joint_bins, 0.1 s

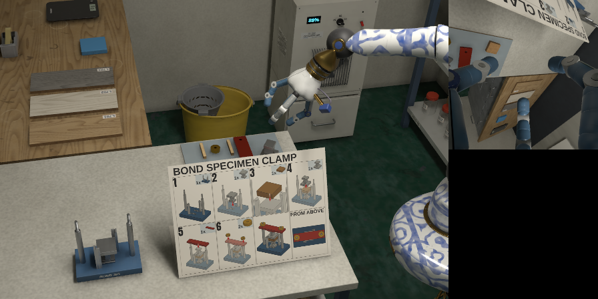R joints 24 2 1 101 20 47 -35, 547 -137 349, 57 3 -82, 82 4 57, 69, tips 0 -43 146, 37 21 147, -37 21 146. Torso joints 548. Base. Camera 774 1212 1362, -5 -77 -64, -100 5 2

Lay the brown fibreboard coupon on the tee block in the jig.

128 136 126 119 128 129 147 125 128 128 128 128 128 128 128 128 128 128 128 128 128
